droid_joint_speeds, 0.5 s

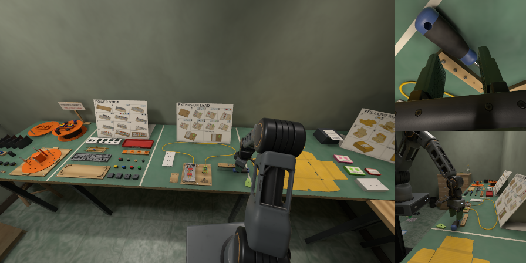R joints 17 36 110 0 35 -69, 473 -125 59, -1 0 -100, -78 62 1, 46. Torso joints 508. Base. Camera 24 162 745, 75 -4 -66, -6 -100 0

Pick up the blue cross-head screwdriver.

[0.20, 0.06, -0.11, 0.01, 0.06, -1.19, 0.51, 0.000, 0.000, 0.000, 0.000]
